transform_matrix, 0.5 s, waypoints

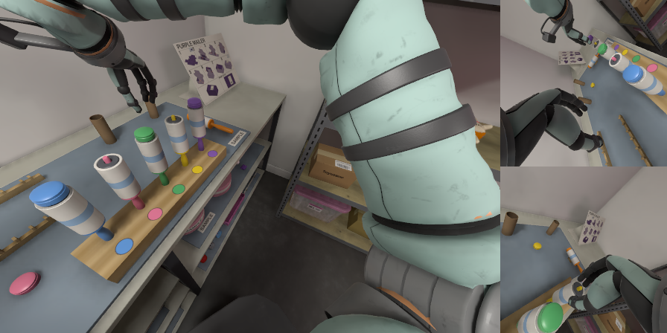R 572 -24 1115, 3 -2 -100, 82 -57 4, 27, tips 12 19 105, 18 59 105, 4 59 105. L 473 247 1141, 19 21 -96, -77 64 -2, 48, tips 13 -9 105, 18 -70 105, 3 -69 105. Base. Head -29 37. Camera 172 -41 1304, 56 -39 -73, -48 -87 10
right matrix: 0.567 0.823 0.027 0.572 0.824 -0.567 -0.023 -0.024 -0.003 0.035 -0.999 1.115; gripper: 0.027; thumb: 0.012 0.019 0.105; index: 0.018 0.059 0.105; middle: 0.004 0.059 0.105
left matrix: -0.609 -0.770 0.190 0.473 -0.742 0.637 0.207 0.247 -0.280 -0.015 -0.960 1.141; gripper: 0.048; thumb: 0.013 -0.009 0.105; index: 0.018 -0.070 0.105; middle: 0.003 -0.069 0.105
base: 0.000 0.000 0.000
head: -0.515 0.646

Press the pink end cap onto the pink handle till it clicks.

right matrix: 0.567 0.823 0.027 0.572 0.823 -0.567 -0.022 -0.024 -0.003 0.035 -0.999 1.115; thumb: 0.013 0.019 0.105; index: 0.018 0.059 0.106; middle: 0.004 0.059 0.106
left matrix: -0.619 -0.782 0.070 0.448 -0.778 0.623 0.077 0.277 -0.104 -0.007 -0.995 1.133; index: 0.018 -0.069 0.106
